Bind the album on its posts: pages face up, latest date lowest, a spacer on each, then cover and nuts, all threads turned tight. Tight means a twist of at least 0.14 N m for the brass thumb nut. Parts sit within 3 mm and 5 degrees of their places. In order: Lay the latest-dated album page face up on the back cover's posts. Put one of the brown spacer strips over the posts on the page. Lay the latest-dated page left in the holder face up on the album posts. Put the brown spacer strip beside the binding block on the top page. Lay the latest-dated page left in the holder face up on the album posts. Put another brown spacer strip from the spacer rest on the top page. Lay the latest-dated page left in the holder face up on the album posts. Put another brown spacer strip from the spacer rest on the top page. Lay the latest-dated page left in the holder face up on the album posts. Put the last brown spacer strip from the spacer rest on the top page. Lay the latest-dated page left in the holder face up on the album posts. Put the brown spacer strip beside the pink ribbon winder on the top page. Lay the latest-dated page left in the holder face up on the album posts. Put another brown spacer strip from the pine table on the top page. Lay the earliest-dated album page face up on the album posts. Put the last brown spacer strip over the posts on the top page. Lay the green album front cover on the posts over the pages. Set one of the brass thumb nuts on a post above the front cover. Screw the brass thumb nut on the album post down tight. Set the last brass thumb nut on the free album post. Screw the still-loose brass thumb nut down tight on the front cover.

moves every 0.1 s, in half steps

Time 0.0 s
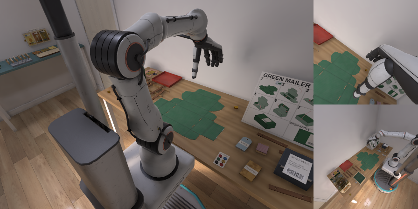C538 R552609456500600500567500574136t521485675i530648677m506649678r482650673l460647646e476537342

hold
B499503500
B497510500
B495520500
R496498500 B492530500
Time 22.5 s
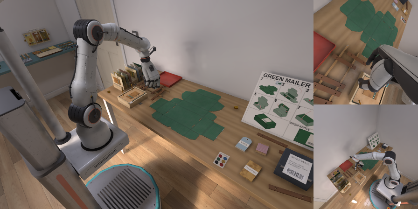C538 R474665522468591528562542434034t522524671i524596657m509562605r486558593l470555585e426546440

R515534537481498474500t501511484i500497500
R510538533481496474500t502510491
R508542529479496474500t501507499i500499500
R507544523479498474500t500500502i501495498m500500499r500500499l500501499
R504542518483498476500t499495499i500499500m500500501r500499500l500501500
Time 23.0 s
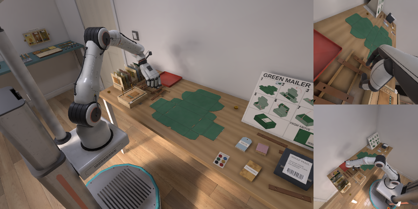C538 R478676530490599507571512430019t524538656i524593656m509562605r486558593l470555584e426558458

R501532512488498483500t500500498
R501520506493498489500t501504497i500499500m500500501
R502510502495500495500t501512497i501492497m500500497r500501497l501500497
Rt501504500i500501500m499500500r500501500l500499500
Ri499503501r500500501
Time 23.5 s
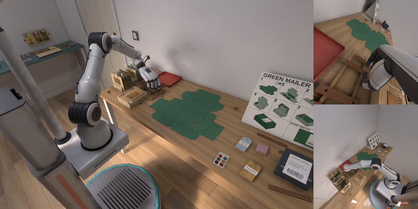C538 R479682532500600499572500430011t524543653i525588655m509562604r486557592l470556583e425565465

Rm500500502
hold
hold
R500498496
hold
R502496496
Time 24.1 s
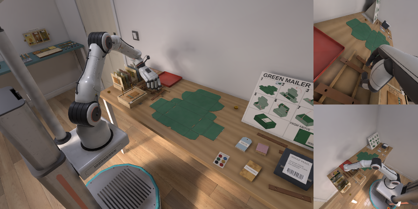C538 R479682531500600500572500430015t524541654i524593656m509562605r486557594l469555584e425564465

hold
hold
hold
R498502498500500498500
R498506496
R497508494498500496500
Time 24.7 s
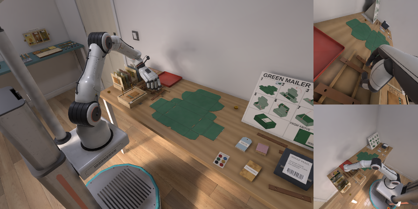C538 R479683531501600499572499430015t524541654i524593656m509562605r486557594l469555584e425564465

R497508494
R496510497498500498500
R498510498
R500510498
R502508498
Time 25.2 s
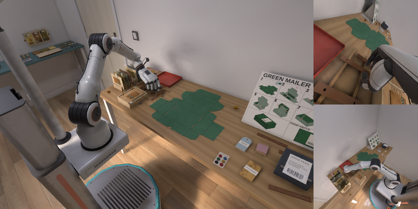C538 R478686531502600498572497430015t524541654i524593656m509562605r486557594l469555584e424566467

R502508498
R500510498
R500510498
R500510496
R500510496
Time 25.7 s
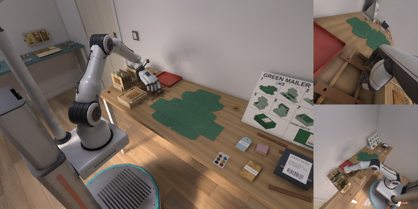C538 R478689531502600498572497430015t524541654i524593656m509562605r486557594l469555584e425568468

R500510498
R500498498
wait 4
Rt500500501
hold
R500500498
R500504496t500501500i500499500
Rt500505500i501495500
Rt500504500
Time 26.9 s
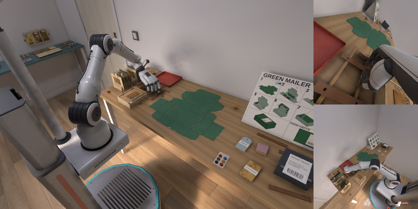C538 R478689531502600498572497430013t524542654i525592656m509562605r486557594l469555584e425568468

Ri501495500
Rt500502500i500495500
hold
Rt500502501i500496501
Rt500503501i500496501
